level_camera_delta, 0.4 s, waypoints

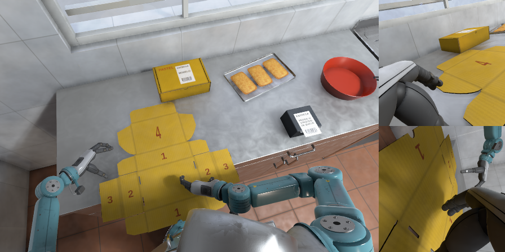R 45 842 179, -9 82 56, -100 -7 -5, 96, tips 15 -12 123, 21 105 124, 4 107 125. L -324 831 251, 51 84 16, -5 22 -97, 96, tips 15 12 123, 21 -102 126, 4 -107 125. Base. Camera 1777, 1 89 45, 100 -1 0

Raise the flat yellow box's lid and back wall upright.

R453519462515475499500t500500500i500500500m500500500 L477506563503466460500t500500500i500496499m501500500 B500500500
